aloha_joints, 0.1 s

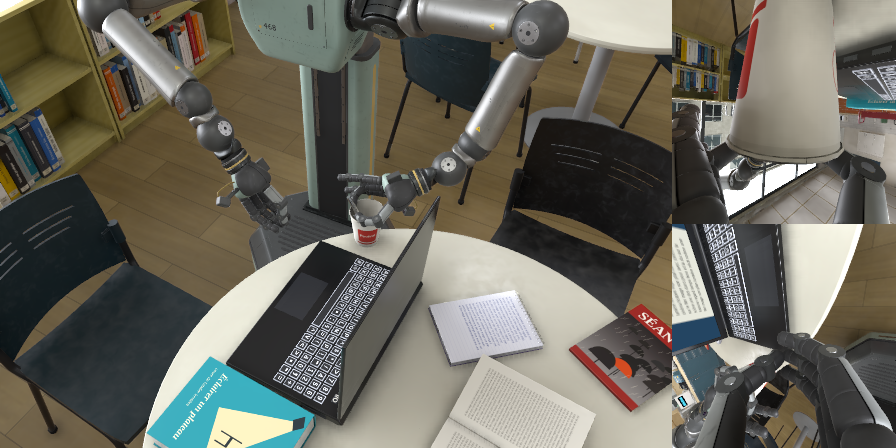R joints 100 11 -116 99 -26 4 -86, 494 167 109, 5 62 -79, -5 -78 -62, 0, tips 0 -8 144, 23 2 146, 0 6 148, -23 2 146. L joints 141 69 143 124 48 20 -29, 393 297 102, 59 -72 -35, 77 63 1, 26, tips 0 22 128, 23 -93 136, 0 -22 129, -23 -94 136. Torso joints 641. Camera 1212 691 1014, -61 -33 -72, -46 89 -2
[2.460, 1.198, 2.489, 2.169, 0.838, 0.346, -0.503, 0.21, 0.000, 0.022, 0.128, 0.023, -0.093, 0.136, 0.000, -0.022, 0.129, -0.023, -0.094, 0.136, 1.738, 0.201, -2.029, 1.726, -0.456, 0.067, -1.509, 0.00, 0.000, -0.008, 0.144, 0.023, 0.002, 0.146, 0.000, 0.006, 0.148, -0.023, 0.002, 0.146, 0.641]

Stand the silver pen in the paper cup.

[2.460, 1.197, 2.488, 2.170, 0.840, 0.347, -0.502, 0.24, 0.000, 0.023, 0.128, 0.023, -0.101, 0.131, 0.000, -0.026, 0.131, -0.023, -0.102, 0.130, 1.738, 0.201, -2.030, 1.726, -0.455, 0.067, -1.510, 0.00, 0.000, -0.007, 0.143, 0.023, 0.002, 0.146, 0.000, 0.003, 0.146, -0.023, 0.002, 0.145, 0.641]
